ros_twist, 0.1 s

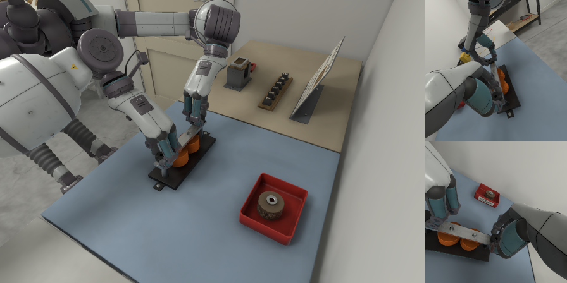R 702 -91 946, 0 1 -100, 98 -21 -1, 22, tips 22 37 153, 34 79 155, 9 79 154. L 703 91 944, 0 1 -100, -13 99 1, 22, tips 21 -37 153, 34 -80 154, 9 -79 154. Base. Camera 1019 -399 1373, -36 65 -67, 87 49 0

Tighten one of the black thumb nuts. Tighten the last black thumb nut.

right_twist: {linear: {x: -0.008, y: 0.005, z: 0.004}, angular: {x: 0.01, y: 0.02, z: -1.35}}
right_gripper: {position: 0.007}
right_thumb: {thumb_x: -0.002, thumb_y: -0.053, thumb_z: 0.017}
right_index: {index_x: 0.010, index_y: 0.034, index_z: 0.008}
right_middle: {middle_x: 0.001, middle_y: 0.032, middle_z: 0.013}
left_twist: {linear: {x: 0.004, y: 0.008, z: 0.003}, angular: {x: 0.02, y: 0.02, z: -1.34}}
left_gripper: {position: 0.007}
left_thumb: {thumb_x: -0.004, thumb_y: 0.056, thumb_z: 0.019}
left_index: {index_x: 0.001, index_y: -0.034, index_z: 0.006}
left_middle: {middle_x: 0.002, middle_y: -0.020, middle_z: 0.006}
cmd_vel: {linear: {x: 0.000, y: 0.000}, angular: {z: 0.00}}
